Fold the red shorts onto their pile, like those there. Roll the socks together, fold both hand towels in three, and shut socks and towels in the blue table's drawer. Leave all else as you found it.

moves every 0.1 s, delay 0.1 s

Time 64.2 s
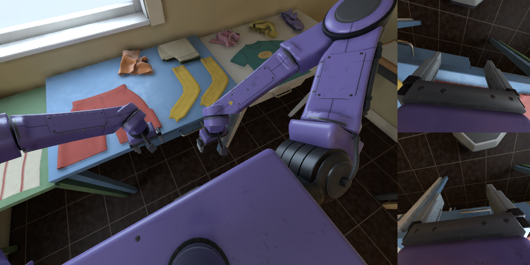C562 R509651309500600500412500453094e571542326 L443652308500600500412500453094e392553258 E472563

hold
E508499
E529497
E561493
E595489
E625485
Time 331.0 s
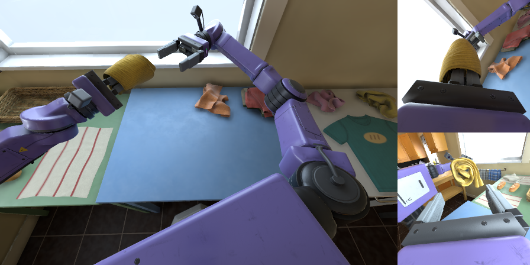C557 R473568354433500426426500567090e561583330 L454562333567494574539588473008e367572226 E476557

L500500500
hold
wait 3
R499499500502500498500
R499498500505500496500
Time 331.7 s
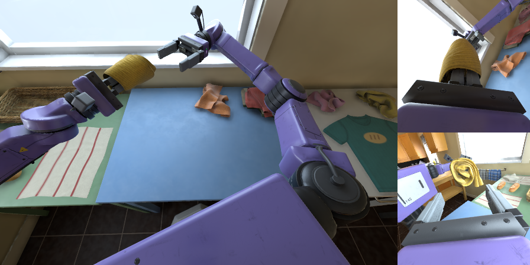C557 R473568354433500426426500567090e561583330 L454562333567493574537589475008e367572226 E476557

R498496499508500493500
R498495498511500491500
R497494498513500488500
R497494498515500487500
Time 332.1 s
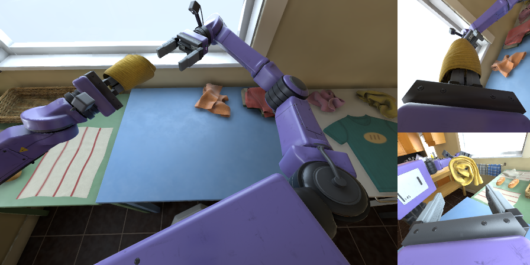C557 R472567353433511426426500567090e561578331 L454562333567493574537589474008e367572226 E476557

R497494498516500486500
R496495498517500485503
R496496498517500485500
R496496498517500485500
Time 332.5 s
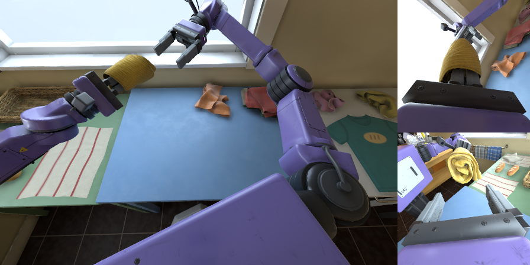C557 R471565353437534430426500567093e559569331 L454562333567493574537589474008e367572226 E476557

R496498498516500485500
R496499498516500485500
R496500498517500485500
R497501498517500485500
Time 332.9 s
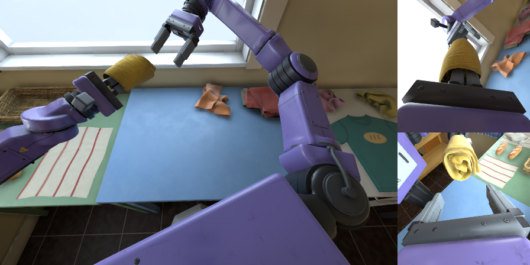C557 R470564352443553437426500567093e557563330 L454562333567493574537589474008e367572226 E476557

R497502498517500485500
R497504498517500485500
R496504498517500485500
R496504498517500486500
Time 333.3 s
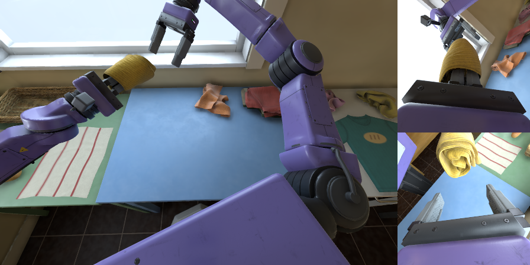C557 R469565352455574450425500567093e553554329 L454562333567493574537589474008e367572226 E476557

R496504498516500486500
R496503497516500485500
R496503496516500485500
R495503496517500485500
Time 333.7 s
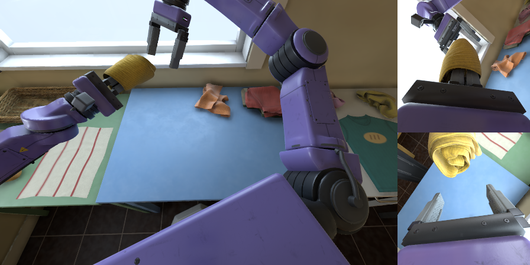C557 R467566351466587463425499567093e551549327 L454562333567493574537589474008e367572226 E476557

R494503495517500485500
R493503495517500485500
R493502494516500485500
R491502492516500486500
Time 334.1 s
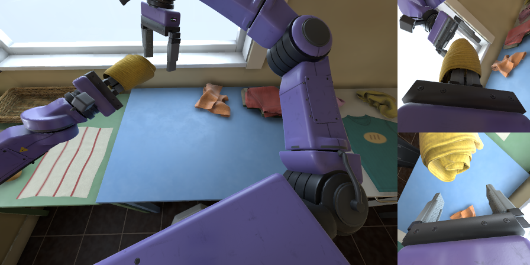C557 R465568349484597482425500566093e545541324 L454562333567493574537589474008e367572226 E476557

R488502488513500489500
R484502484510500492500
R482502480507500494500
R480502478505500496500 L500500500
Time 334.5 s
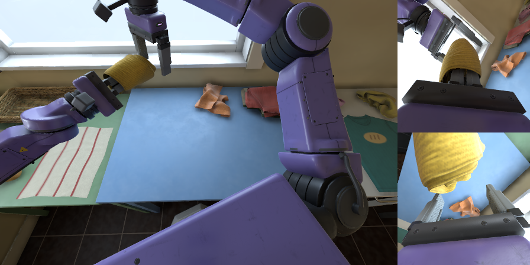C557 R461568346496600496425499566093e539537321 L454562333567493574537589474008e367572226 E476557

R482501479503500497500
R485501483502500498500
R490500489
R495500494
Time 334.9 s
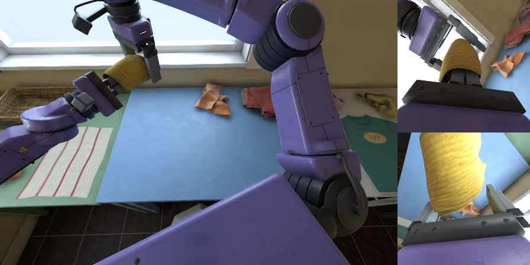C557 R456569340500600500425500566093e534536319 L454562333567493574537589475008e367572226 E476557

hold
hold
hold
R501500500500500500488
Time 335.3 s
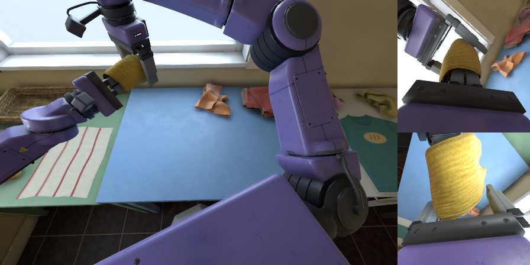C557 R455569338500600500425500566093e534536319 L454562333567493574537589474008e367572226 E476557

R501500499500500500476
R502500499
R502500498500500500490
R503500498500500500490
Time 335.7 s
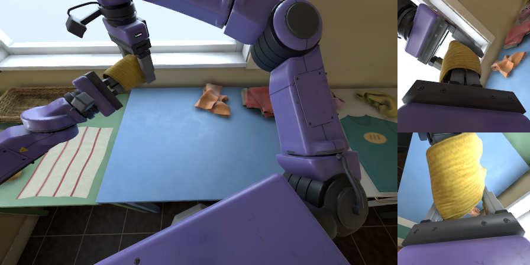C557 R455569338500600500425500566059e534536319 L454562333567493574537589475008e367572226 E476557

R502500498500500500490
R502500498500500500490
R502500499500500500490 L501500499500500501500
R502500499500500500490
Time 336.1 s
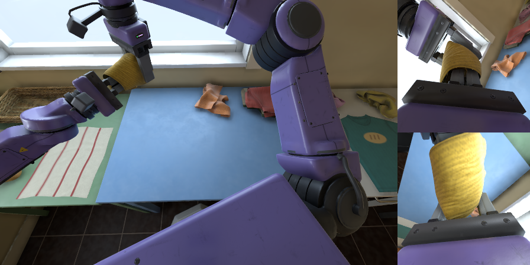C557 R456569338500600500425500566041e535536319 L454562333567493574537589475008e367572225 E476557

R502500498500500500490
R502500498500500500490
R501500497500500500490
R500500498500500500490
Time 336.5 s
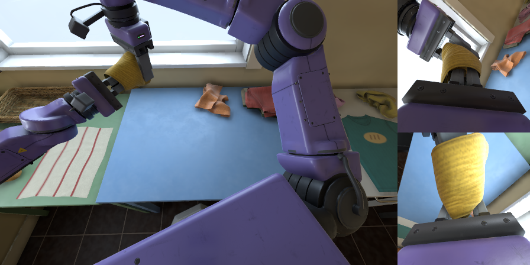C557 R457569338500600501425499566024e536536319 L454562333567494574537589474008e367572225 E476557

R500500498500500500495
hold
R499500498500500500490
R499499498500500500490
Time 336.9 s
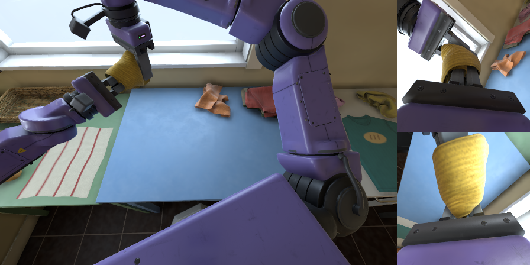C557 R457569338499600501425499567014e537536320 L454562333567494574537589474008e367572225 E476557

R499500497499500500493
R499500497499500500493
R499500497499499500494
R499500498499499500494
R499500497500499499494
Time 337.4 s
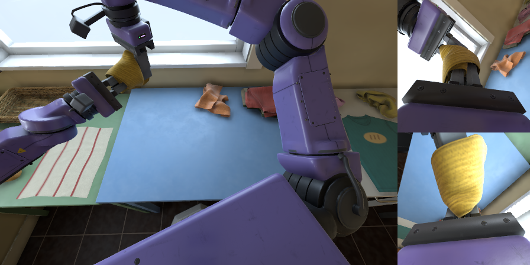C557 R457569338499600501426499567012e537536320 L454562333567494574537589474008e367572225 E476557

hold
hold
R499500497499500500500
hold
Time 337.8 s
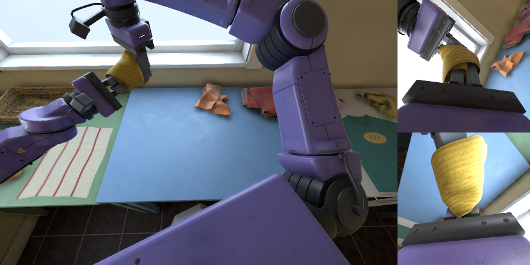C557 R457569338500600501426499567012e537536319 L454562333567494574537589474008e367572225 E476557

hold
hold
L501500502501500500510
L500500501501500500506
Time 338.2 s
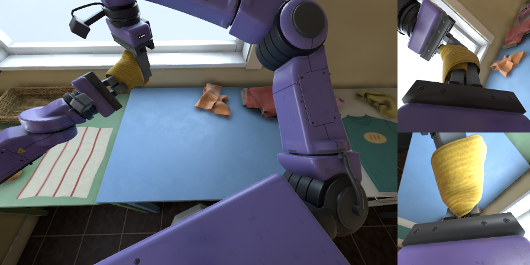C557 R457569338499600501426499567011e537536320 L454562333567494574537589474014e367572225 E476557

hold
L499499501
L499499500
L498500499
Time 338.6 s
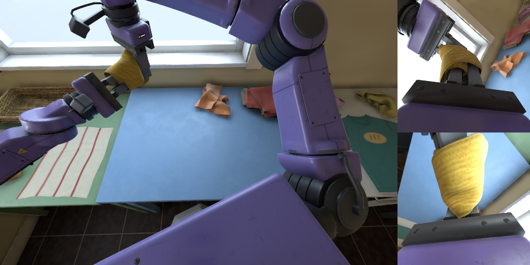C557 R457569338499600501426499567011e537536319 L454563332567493574537589475013e367572225 E476557

L496500497
L494500496
L492500494
L491500492
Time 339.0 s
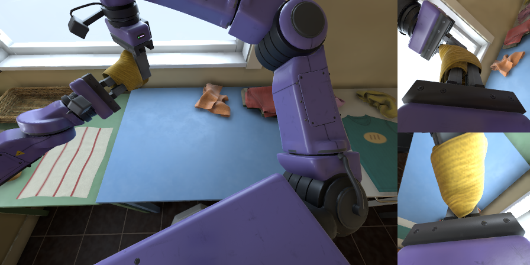C557 R457569337499600500426499567011e536536319 L453563331567493574537589475013e367572223 E476557

L490500491
L489501490
L489501491
L491501491
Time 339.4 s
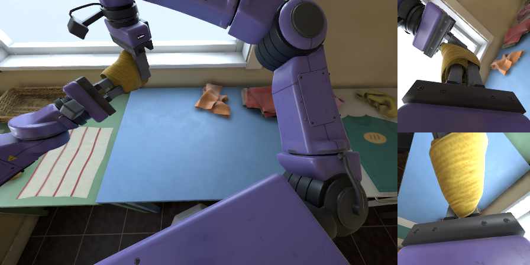C557 R457569337499600500426499567011e536536319 L450563328567493574537589475014e366572218 E476557

L494500493
L495500495
L497500497
hold
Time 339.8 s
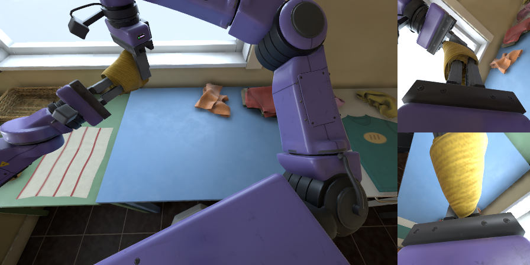C557 R457569337499600500426499567011e536536320 L448563327567493574537589475014e365572216 E476557

hold
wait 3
L499500498
L497500497
L495500494
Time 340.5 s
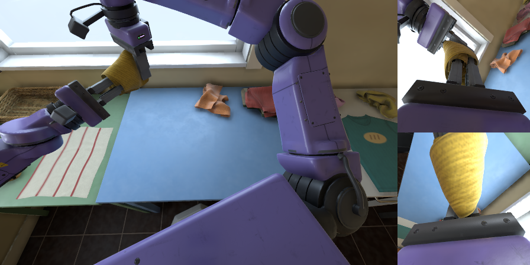C557 R457569337499600500426499567011e536536319 L447563326567493574537589475014e365572215 E476557

L494500492
L492501490
L491501490
L490501490
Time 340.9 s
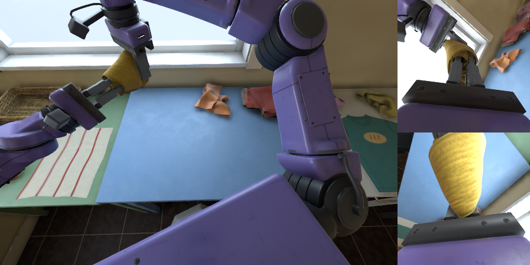C557 R457569337499600500426499567011e536536320 L445563323567493574537589475014e365572211 E476557

L490501489
L490501489
L490501488
L490501489
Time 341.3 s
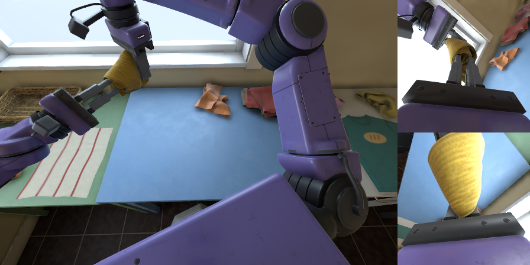C557 R457569337499600500426499567011e536536319 L442564320567493574537589475014e365571205 E476557

L490500489
L491501489
L492501490
L493501492
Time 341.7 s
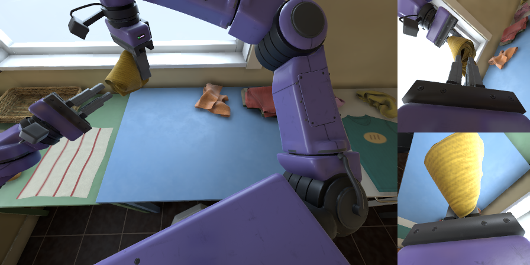C557 R457569337499600500426499567011e536536319 L439564316567493574537589475014e366570200 E476557

L495500494
hold
L499500498
hold
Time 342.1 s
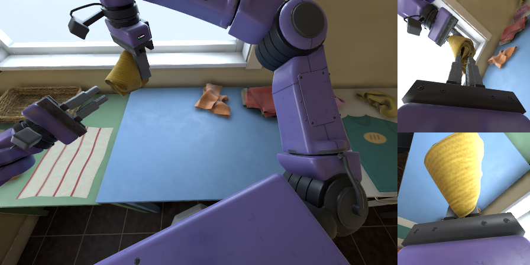C557 R457569337499600500426499567011e536536320 L438564315567493574537589475014e366570198 E476557

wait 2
R504504500
R507510500
R513518500
R517524501e520516512
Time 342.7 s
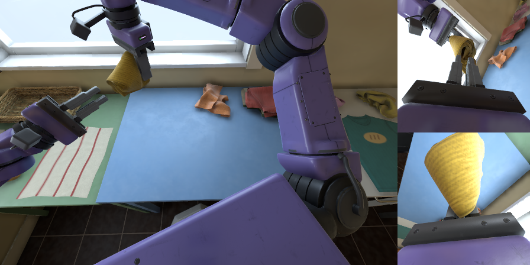C557 R458571337499600501426499567011e539537321 L437564315567493574537589475014e366570198 E476557

R521529501
R523533501
R524534500
R524533499499500499500
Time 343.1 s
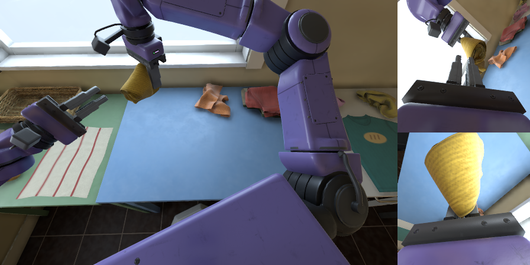C557 R463578337499600500426499567011e545542324 L437564315567493574537589475014e366570198 E476557

R524532495498500498500 L500500500
R525530491497500497500
R525529484497500496500
R526528479497500496500
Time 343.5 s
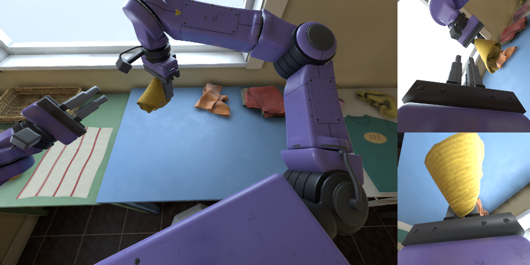C557 R471589336501600499426501567011e553547327 L437564315567493574537589475014e366570198 E476557

R527527473496500496500
R528526469496500496500
R528525465496500496500
R527525462496500496500
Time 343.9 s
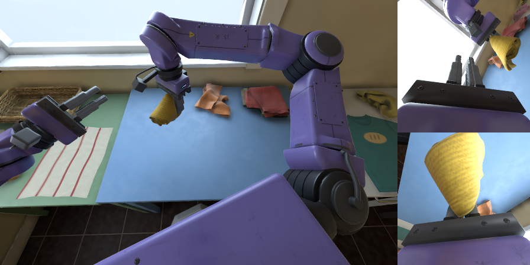C557 R479598329505600496426506567011e560551327 L437564315567493574537589475014e366570198 E476557

R527524460496500496500e519516500
R526524458496499496500e517516500
R525524458497499496500e515516500
R524525459497500496500e511515500
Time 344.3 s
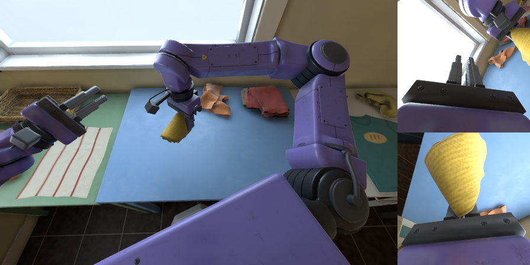C557 R489606315509599492426512566011e568557327 L437564315567493574537589475014e366570198 E476557

R522525460496500496500e510516501
R521526462496500496500
R518526465496500496500
R516527469496500496500
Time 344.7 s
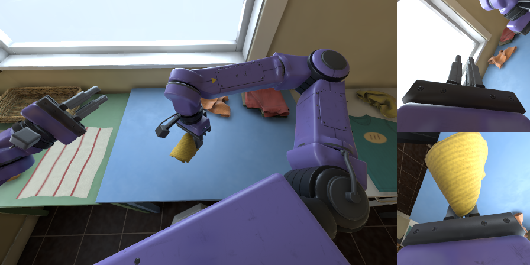C557 R496615302513598489426517565011e571562328 L437564315567493574537589475014e366570198 E476557

R513528474496500496500
R511529478496500497500
R508531485497500497500
R504533491
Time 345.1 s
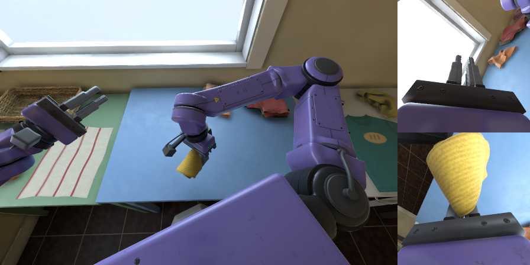C557 R500624294517597485427523565011e571567328 L437564315567493574537589475014e366570198 E476557

R499534499499500498500
R495533504499500499500
R493528506
R493523507
